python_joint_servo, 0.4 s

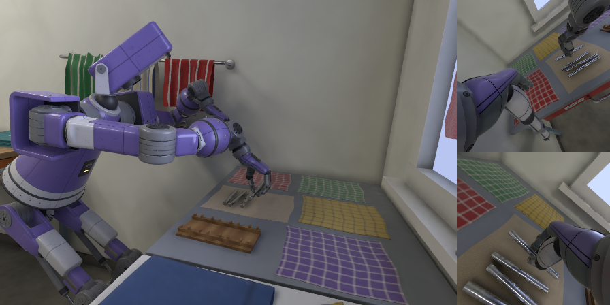R joints 122 0 -87 71 -129 78 -110, 632 119 819, 0 1 -100, 100 7 0, 2, tips 16 38 124, 21 56 124, 4 55 124, -12 54 121. L joints 49 78 23 134 81 -96 39, 416 328 953, 0 0 -100, -100 0 0, 96, tips 15 12 123, 21 -106 124, 4 -106 125, -13 -107 122. Torso joints 261. Base. Camera 778 -838 1157, -25 94 -21, 96 27 6
right.servo_j([2.137, 0.008, -1.516, 1.248, -2.256, 1.353, -1.912])
right.gripper.move(0.002)
right.move_thumb(0.016, 0.038, 0.124)
right.move_index(0.021, 0.056, 0.124)
right.move_middle(0.004, 0.055, 0.124)
right.move_ring(-0.012, 0.054, 0.121)
left.servo_j([0.850, 1.370, 0.399, 2.337, 1.411, -1.668, 0.677])
left.gripper.move(0.096)
left.move_thumb(0.015, 0.012, 0.123)
left.move_index(0.021, -0.106, 0.124)
left.move_middle(0.004, -0.106, 0.125)
left.move_ring(-0.013, -0.107, 0.122)
torso.move(0.261)
base.move(0.000, 0.000, 0.000)

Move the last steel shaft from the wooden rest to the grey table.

right.servo_j([2.134, 0.009, -1.518, 1.247, -2.259, 1.350, -1.910])
right.gripper.move(0.000)
right.move_thumb(0.017, 0.057, 0.115)
right.move_index(0.021, 0.046, 0.121)
right.move_middle(0.004, 0.049, 0.122)
right.move_ring(-0.012, 0.053, 0.121)
